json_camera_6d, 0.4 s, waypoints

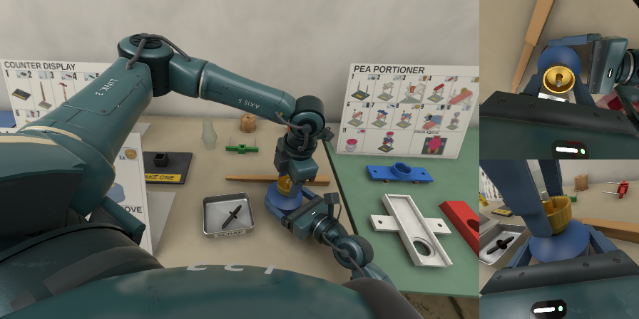R 123 102 568, -53 -42 74, 84 -40 38, 96. L 126 65 525, 0 70 72, 26 69 -67, 54. Base. Head 32 46. Camera 512, 0 -70 -72
{"right": {"position": [0.123, 0.102, 0.568], "rotation": [-0.133, -0.818, -0.559, 0.836, -0.396, 0.379], "gripper": 0.096}, "left": {"position": [0.126, 0.065, 0.525], "rotation": [0.966, -0.186, 0.179, 0.258, 0.694, -0.673], "gripper": 0.054}, "base": [0.000, 0.000, 0.000], "head": [0.564, 0.797]}

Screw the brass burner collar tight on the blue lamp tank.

{"right": {"position": [0.123, 0.102, 0.568], "rotation": [-0.133, -0.819, -0.558, 0.837, -0.394, 0.379], "gripper": 0.084}, "left": {"position": [0.125, 0.065, 0.525], "rotation": [0.987, -0.113, 0.111, 0.158, 0.706, -0.690], "gripper": 0.064}, "base": [0.000, 0.000, 0.000], "head": [0.562, 0.796]}
